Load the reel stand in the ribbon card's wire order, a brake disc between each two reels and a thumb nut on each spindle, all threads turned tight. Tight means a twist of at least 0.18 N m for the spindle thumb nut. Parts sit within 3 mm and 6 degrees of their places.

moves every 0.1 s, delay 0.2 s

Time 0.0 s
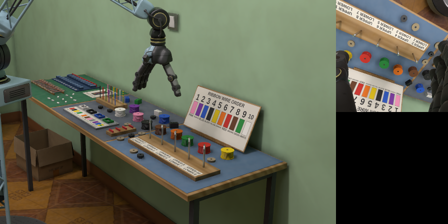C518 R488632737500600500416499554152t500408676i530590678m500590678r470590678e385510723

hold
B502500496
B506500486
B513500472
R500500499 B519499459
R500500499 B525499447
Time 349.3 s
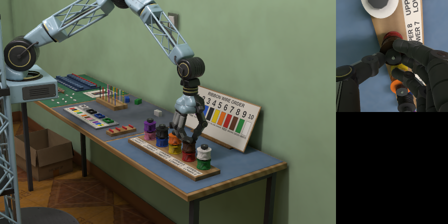C518 R520677721500600500406500467029t500475675i530512674m500528678r470513674e449540783

R495459497t500490500i500515501m500508500r500514501
R491454493m500502500
R486454490t500497501m500499501
R483459488m500497500r500503500
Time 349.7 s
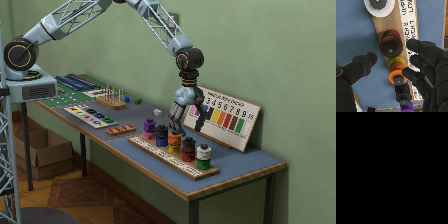C518 R519666720500600500406500467062t500460675i530535678m500545678r470535678e445533784

R483466488m500497500
R487477491m500497500
R492489495m500497500
hold
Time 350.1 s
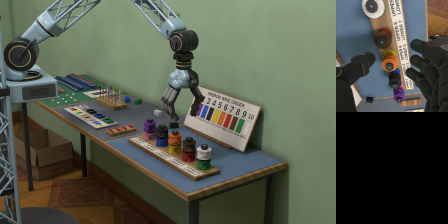C518 R513650716501600500406500467064t500457676i530540678m500544678r470540678e437523783

hold
hold
hold
hold
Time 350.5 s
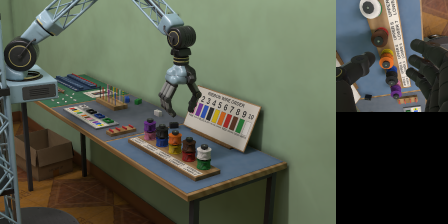C518 R511646714500600500406500467061t500457676i530540678m500541678r470540678e435521783

hold
hold
hold
hold
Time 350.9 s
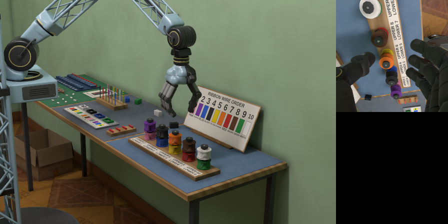C518 R511646714500600500406500467061t500457676i530540678m500541678r470540678e435521783

hold
hold
hold
hold
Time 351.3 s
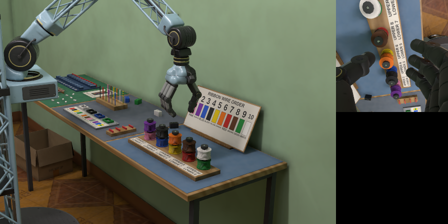C518 R511646714500600500406500467061t500457676i530540678m500541678r470540678e435521783

done
